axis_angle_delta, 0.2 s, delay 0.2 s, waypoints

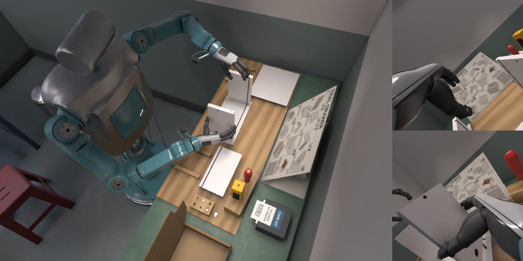R 510 141 174, -4 99 -11, 100 4 -2, 96, tips 15 -13 122, 22 112 120, 3 113 123. L 519 305 304, 49 -9 -87, -85 15 -50, 66, tips 15 -6 125, 21 -87 125, 4 -87 125. Base. Camera 800 -429 1172, -32 42 -85, 89 45 -11

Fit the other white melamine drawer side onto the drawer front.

right position: -0.1 0.2 -0.4; rotation: 0.73 0.30 0.61 0.8; thumb: -0.1 4.3 0.0; index: 0.0 -2.8 0.6; middle: 0.0 -2.7 0.2
left position: -0.1 -0.1 0.0; rotation: 0.93 -0.32 -0.18 0.7; gripper: 6.6; thumb: 0.0 0.0 -0.1; index: 0.0 0.0 0.0; middle: 0.0 0.1 -0.1
base: 0.0 0.0 0.0
